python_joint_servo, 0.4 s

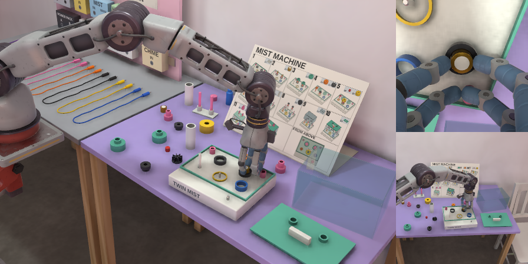R joints 60 61 56 0 63 -78, 672 -642 826, -1 0 -100, 95 31 0, 22, tips 18 -19 146, 18 20 146, -18 6 142, -18 -9 143. Torso joints 363. Base. Camera -266 -1258 1634, 64 56 -53, 67 -74 3
arm.servo_j([1.043, 1.071, 0.970, -0.002, 1.107, -1.355])
arm.gripper.move(0.022)
arm.move_thumb(0.018, -0.019, 0.146)
arm.move_index(0.018, 0.020, 0.146)
arm.move_middle(-0.018, 0.006, 0.142)
arm.move_ring(-0.018, -0.009, 0.143)
torso.move(0.363)
base.move(0.000, 0.000, 0.000)

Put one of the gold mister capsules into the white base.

arm.servo_j([1.043, 1.074, 0.966, -0.003, 1.109, -1.355])
arm.gripper.move(0.032)
arm.move_thumb(0.018, -0.024, 0.146)
arm.move_index(0.018, 0.024, 0.147)
arm.move_middle(-0.018, 0.027, 0.147)
arm.move_ring(-0.018, -0.021, 0.146)
